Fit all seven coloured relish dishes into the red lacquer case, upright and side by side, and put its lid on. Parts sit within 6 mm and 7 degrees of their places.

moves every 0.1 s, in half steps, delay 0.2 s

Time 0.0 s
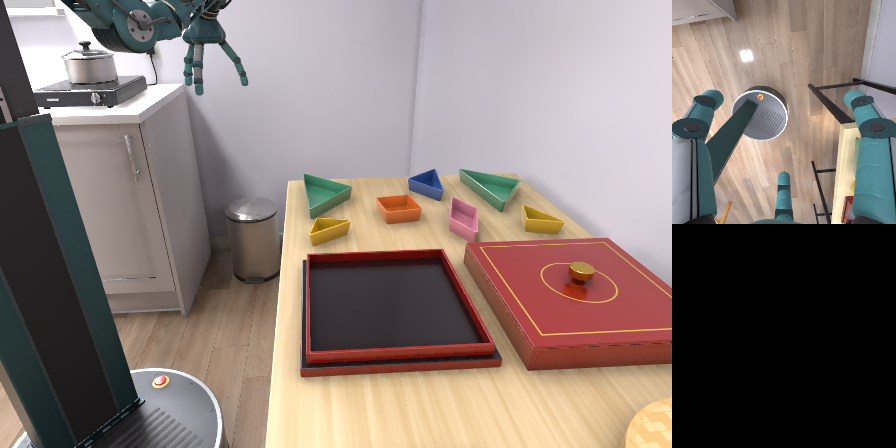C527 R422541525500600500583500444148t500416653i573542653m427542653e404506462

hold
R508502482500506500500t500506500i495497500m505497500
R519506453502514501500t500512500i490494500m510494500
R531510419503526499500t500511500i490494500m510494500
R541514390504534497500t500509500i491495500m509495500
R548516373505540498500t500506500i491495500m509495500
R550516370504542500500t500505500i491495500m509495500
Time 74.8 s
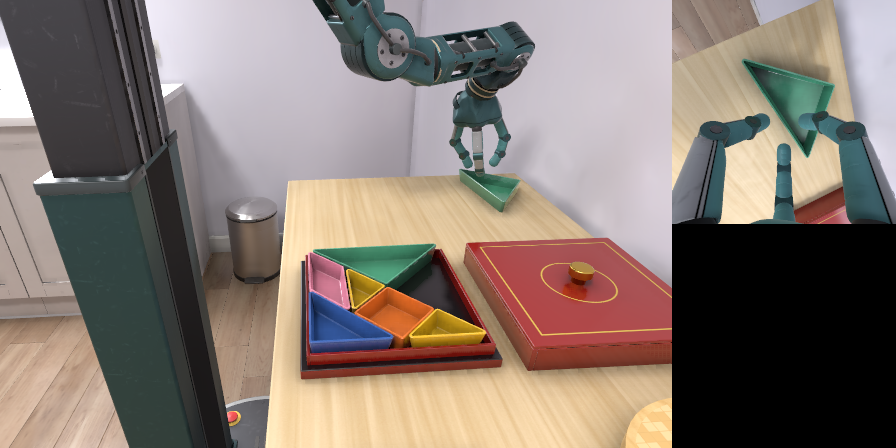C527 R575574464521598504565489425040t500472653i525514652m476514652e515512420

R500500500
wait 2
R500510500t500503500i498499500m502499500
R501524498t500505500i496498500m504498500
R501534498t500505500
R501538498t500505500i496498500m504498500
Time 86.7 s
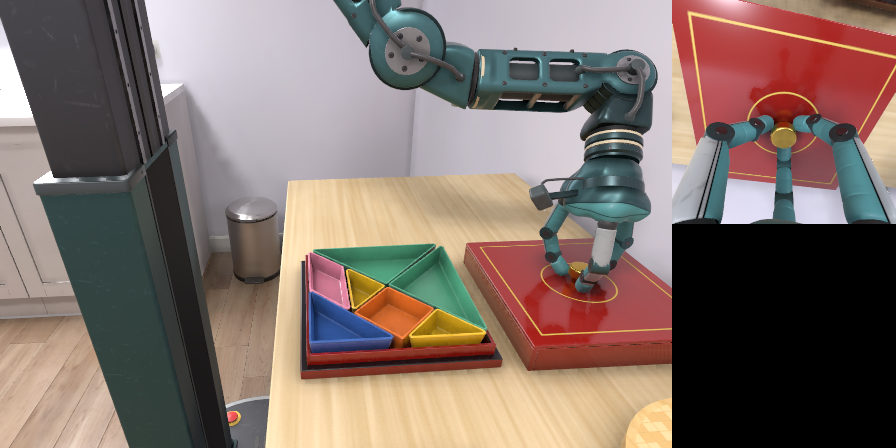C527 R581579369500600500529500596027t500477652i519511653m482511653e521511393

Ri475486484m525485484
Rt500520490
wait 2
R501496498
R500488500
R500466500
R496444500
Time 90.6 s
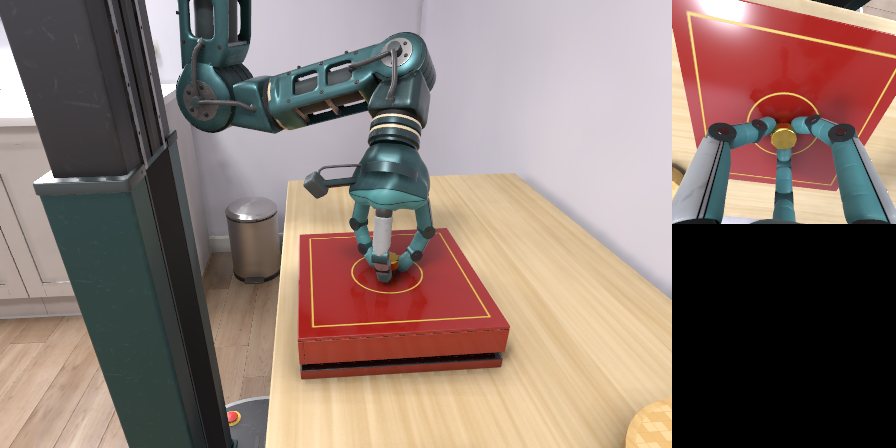C527 R515574367501600500528500596022t500480651i517510651m483510651e457526404

Ri475489485m525488485
Ri475489485m525488485
Ri475489485m525488485
Ri475489485m525488485
R500502500t500515493i481491490m520491489
Rt500505498i493497497m507497497
R500504500t500499500i501500500m499500500
Rt500499500
Rt500498500i502501500m499501500
Rt500498500i502501500m498501500
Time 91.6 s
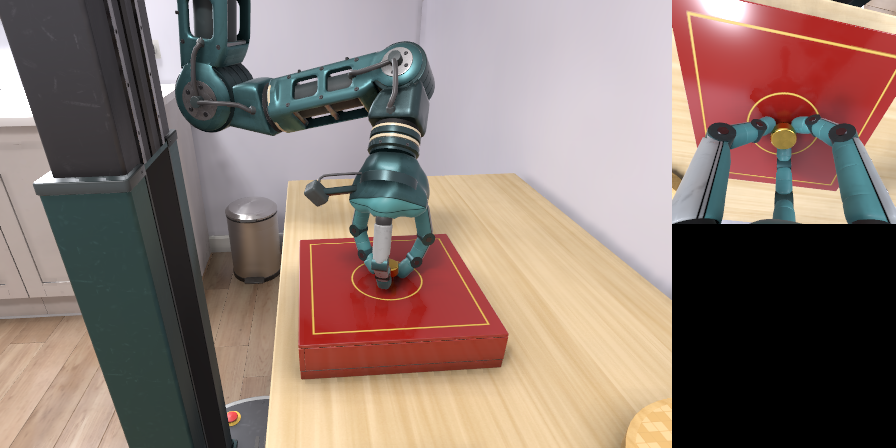C527 R515576367501600499528500596025t500479652i518510651m482510652e457526404

R499504502t500494500i506503500m494504500
R499498502t500485501i513507501m487508501
R499488502t500479501i518511501m482511501
R500468500t500485501i514508501m486508501
R498448499t500496500i505503500m495503500
R488432493t500502500m501500500
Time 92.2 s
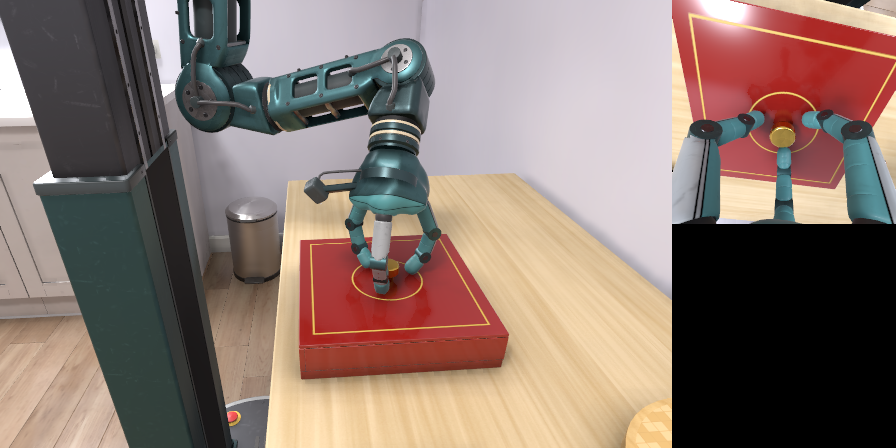C527 R515574367501600500528500596059t500461652i532518652m468519652e457526404

R475422488t500503500i498499500
R464424482
R461434480499500502500
R469454485
R482474492
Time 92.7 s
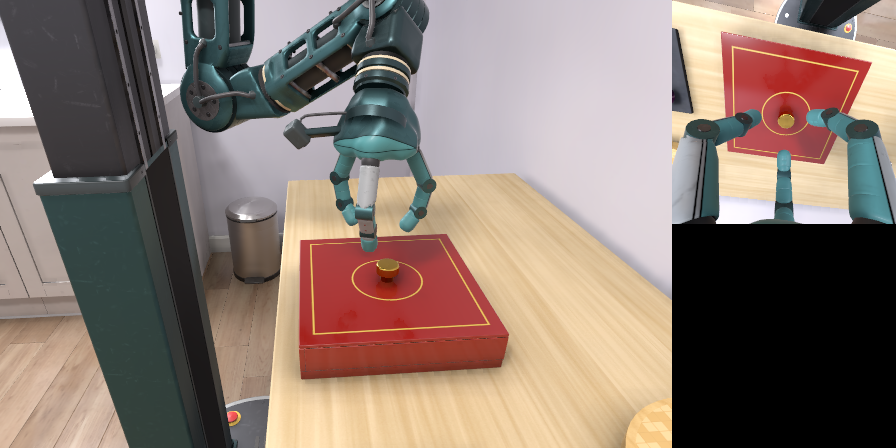C527 R510556364501600500528500596061t500461652i534519652m466519652e459526404

R493488496
R497496498
R500500500
hold
hold
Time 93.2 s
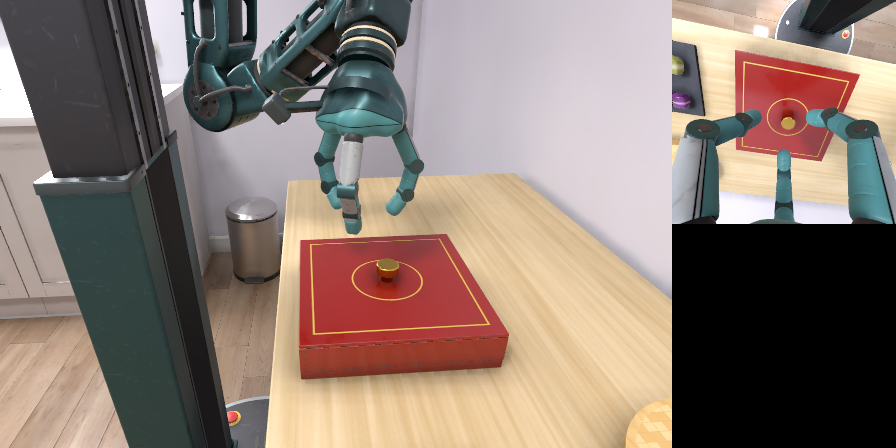C527 R506551362500600499528501596061t500461652i533519652m466519652e459526405

hold
hold
hold
hold
hold
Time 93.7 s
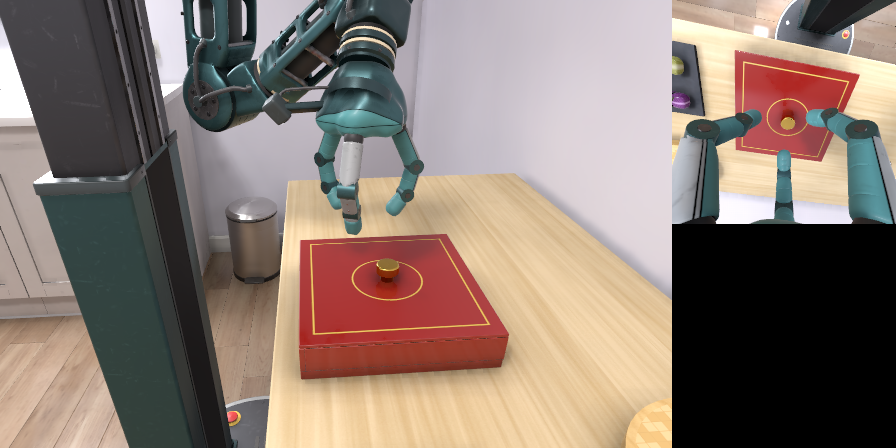C527 R506551363500600499528501596061t500461652i533519652m466519652e459526405

hold
hold
hold
hold
hold
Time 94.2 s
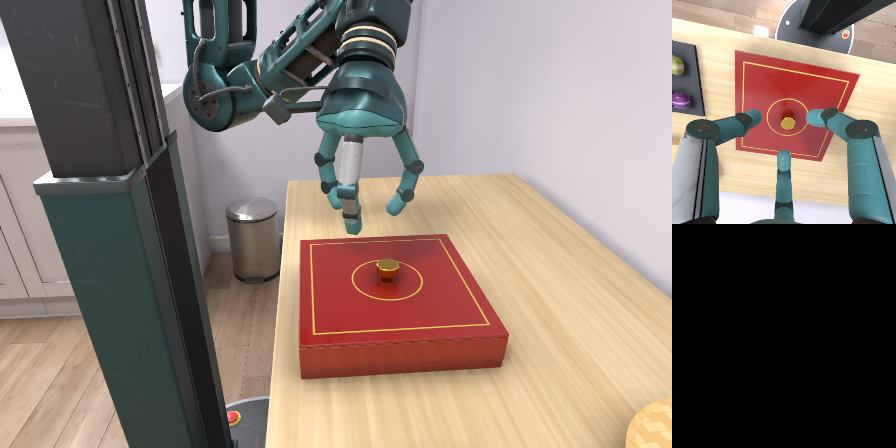C527 R506551363500600499528501596061t500461652i533519652m466519652e459526405

done
